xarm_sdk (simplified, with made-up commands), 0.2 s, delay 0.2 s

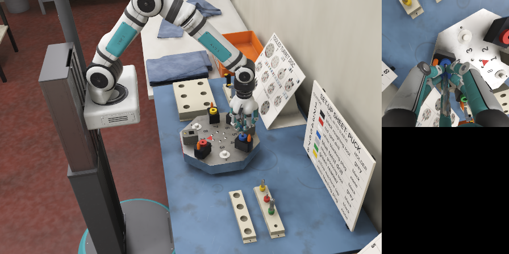R 558 -154 193, -1 0 -100, -17 99 0, 17, tips 0 -16 146, 16 -6 146, 9 15 146, -10 13 146, -15 -5 146. Base. Camera 245 -1310 1192, 7 77 -64, 99 -15 -6
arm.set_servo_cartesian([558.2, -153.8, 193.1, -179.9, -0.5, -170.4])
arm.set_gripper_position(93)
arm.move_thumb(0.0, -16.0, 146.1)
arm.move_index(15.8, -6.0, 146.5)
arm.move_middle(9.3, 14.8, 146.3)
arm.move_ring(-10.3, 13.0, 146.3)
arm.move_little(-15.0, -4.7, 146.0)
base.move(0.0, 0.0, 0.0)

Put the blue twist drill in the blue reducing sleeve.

arm.set_servo_cartesian([559.1, -147.8, 189.5, -180.2, -0.3, -170.4])
arm.set_gripper_position(15)
arm.move_thumb(0.0, -5.6, 140.4)
arm.move_index(-0.4, 0.6, 136.2)
arm.move_middle(2.0, -0.8, 136.8)
arm.move_ring(0.7, 0.0, 137.3)
arm.move_little(-0.4, -0.1, 137.2)
base.move(-0.1, -0.1, 0.0)
